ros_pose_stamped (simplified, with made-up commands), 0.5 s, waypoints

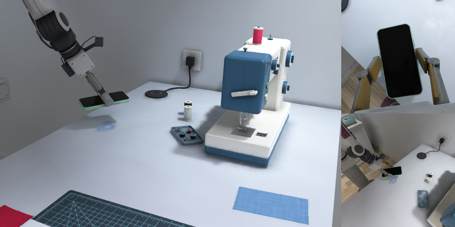R 507 246 862, 28 46 -84, 77 -63 -9, 78. Camera 1181 -750 1254, -37 86 -36, 91 41 3
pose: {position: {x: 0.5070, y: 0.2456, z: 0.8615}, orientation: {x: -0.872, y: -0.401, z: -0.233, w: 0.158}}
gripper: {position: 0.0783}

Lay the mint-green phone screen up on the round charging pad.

pose: {position: {x: 0.5103, y: 0.4466, z: 0.8619}, orientation: {x: -0.847, y: -0.476, z: -0.179, w: 0.156}}
gripper: {position: 0.0699}
